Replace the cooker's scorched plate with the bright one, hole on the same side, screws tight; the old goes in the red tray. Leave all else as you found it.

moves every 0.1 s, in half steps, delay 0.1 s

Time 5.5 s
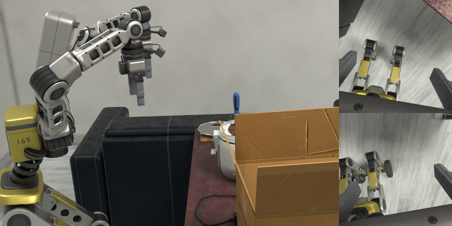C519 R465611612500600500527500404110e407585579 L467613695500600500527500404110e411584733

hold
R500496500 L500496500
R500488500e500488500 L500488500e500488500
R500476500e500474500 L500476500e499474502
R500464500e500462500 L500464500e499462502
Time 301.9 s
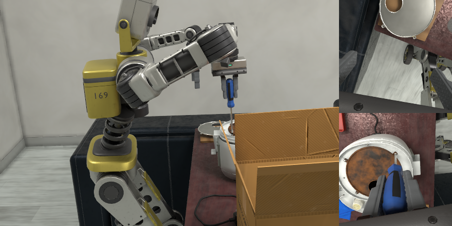C519 R540624641503600500401503489024e525564570 L516644755500600500507500400110e451605783

R503510497500388500500e511532491
R505510497500388500500e511530493
R504510499499388502500e512528495
R504510499500388500500e511528497
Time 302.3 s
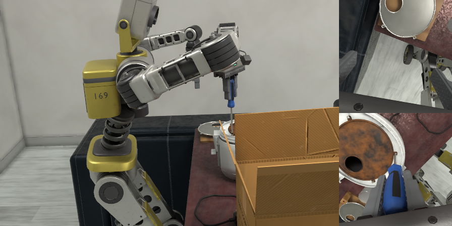C519 R541624640502600502440503420024e527569568 L515644755500600500507500400110e451605783

R504510499500388500500e511528499
R504510501500390500500e511528499
R504510501500390500500e511526504
R504510501500390500500e511524505
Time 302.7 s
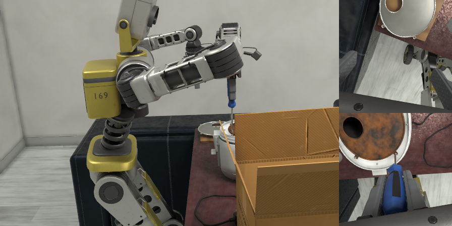C519 R541624640500600502516502401024e530574568 L515644755500600500507500400110e451605783

R503510503500402500500e509520505
R501510503500420500500
R502510501500452500500
hold
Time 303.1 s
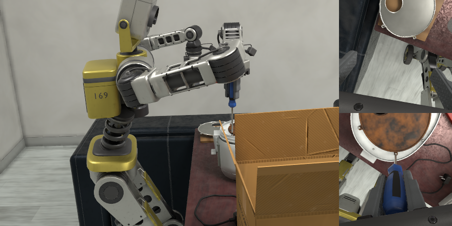C519 R542624641498600501575502434024e531578569 L515644755500600500507500400110e451605783

hold
R500510500500498500500
R500508500500500500500
R500502500500508500500
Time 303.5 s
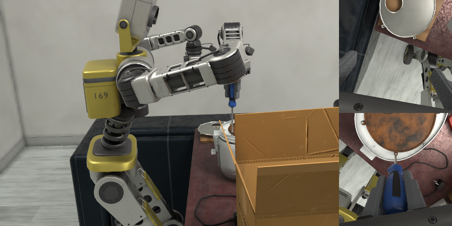C519 R542624641498600501580502440024e532578569 L515644755500600500507500400110e451605783

R500496500500524500500
R500496500499550502500
R500496500497576501500
R503498499497596501500e492478500
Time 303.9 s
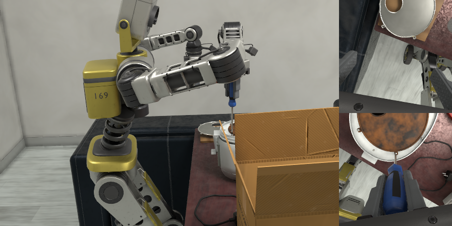C519 R542623641498600501554502416024e531577570 L516644755500600500507500400110e451605783

R502500501497608501500
R500500500497612501500
R500500500497612501500e491474501
R500500500497614501500
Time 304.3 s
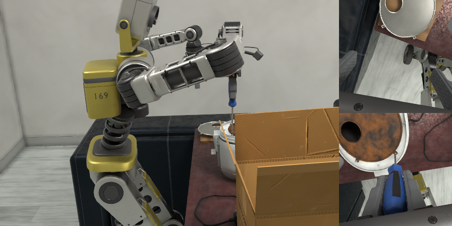C519 R542623641498600501476500403024e529571570 L516644755500600500507500400110e451605783

R500500500497614501500
R500500500496614499500
R500498500496614499500e487470507
R498498499496614501500
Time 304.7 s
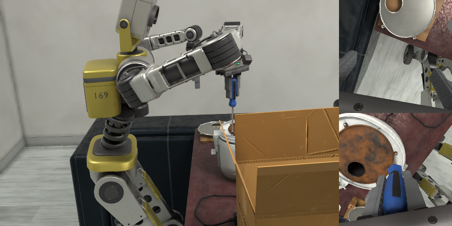C519 R542623641498600500417498445024e528568570 L516644755500600500507500400110e451605783

R499500502497612501500
R499500502496612499500e486470510
R499500502496614499500
R499500502496614499500
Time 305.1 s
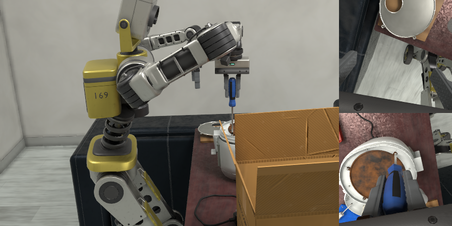C519 R542623641498600499403498526024e525562572 L516644755500600500507500400110e451605783

R499500502496614499500e483468514
R499500502496614499500
R499498502496612499500
R499500502496612499500e479466519
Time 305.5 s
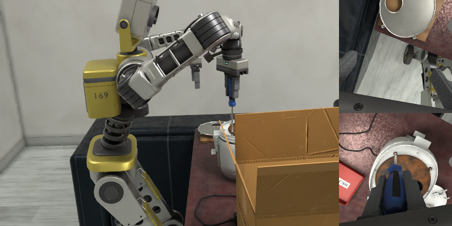C519 R542623641497600498455500589024e522555575 L516644755500600500507500400110e451605783

R499500502496614499500
R499500502497614497500
R501500503497612497500e473464525
R499500502496612499500
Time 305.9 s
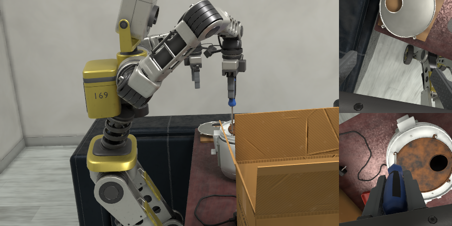C519 R542623642498600498537502593024e517548579 L516644755500600500507500400110e451605783

R501498503496612499500
R502500501497600497500e488486513
R500502500497582497500
R500504500498548499500
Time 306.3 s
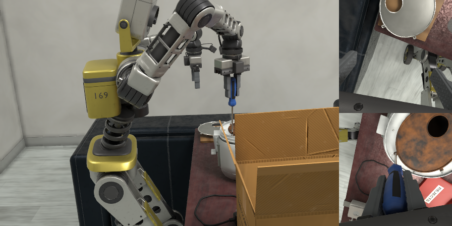C519 R542624642498600498594503534024e512542584 L516644755500600500507500400110e451605783

R500504500500516500500
R500506500
R501510498
R500510500500500500500
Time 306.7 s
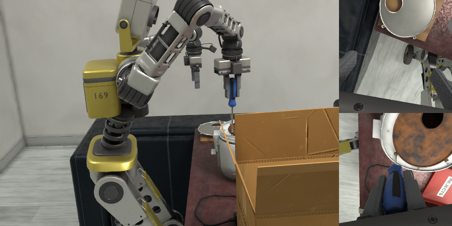C519 R542624642497600498596503527024e512541585 L516644755500600500507500400110e451605783

hold
hold
hold
R501510498501466503500
R499510497502438501500
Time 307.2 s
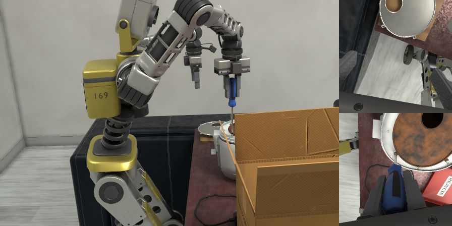C519 R542624642498600498596503527024e512541585 L515644755500600500507500400110e451605783

R492510493506452495500
R487510490509480490500
R490510493507488492500
R497510497501478498500
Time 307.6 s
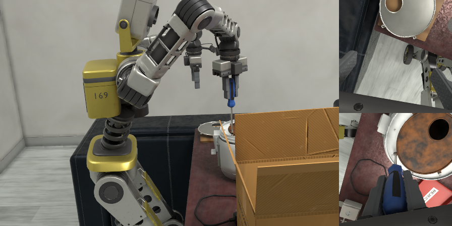C519 R540624641503600502584497554024e511543579 L515644755500600500507500400110e451605783

R506510506494456506500
R512510510490434512500
R506510506493412508500
R498510499499396502500
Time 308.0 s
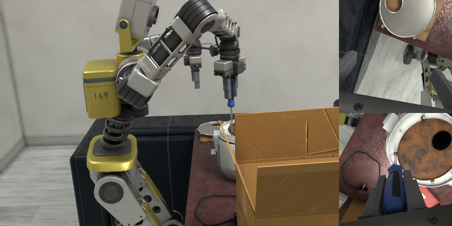C519 R541624642498600497559503581024e517547580 L516644755500600500507500400110e451605783

R495510496502388501500
R497510497502388501500e519530479
R499510497499388502500e518528483
R499510497499388502500e518530483
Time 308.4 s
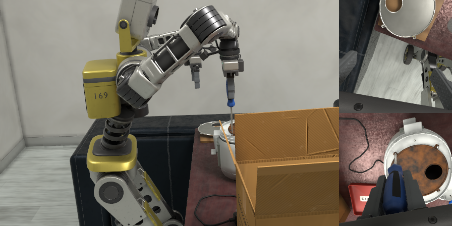C519 R541624642501600497494503600024e520552577 L516644755500600500507500400110e451605783

R499510496500386500500e518532483
R499510496500386500500e517534480
R499510496500388500500e515534484
R501510496500388500500e514532483
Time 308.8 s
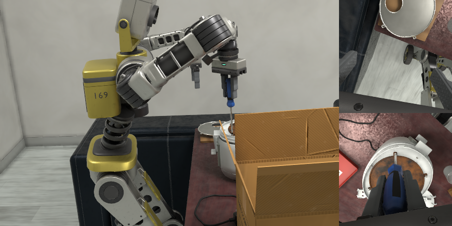C519 R540624642502600498423503564024e523558573 L515644755500600500507500400110e451605783

R501510496500388500500e513532485
R503510497500388500500e513532485
R503510497500388500500e512532487
R503510497500388500500e512532489
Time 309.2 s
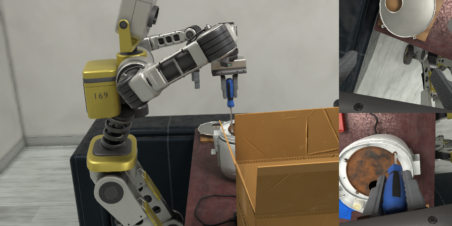C519 R540624641503600500402503479024e526565570 L515644755500600500507500400110e451605783

R505510497500388500500e512532489
R505510497500388500500e511532491
R504510499500386500500e511530493
R504510499500386500500e511528497
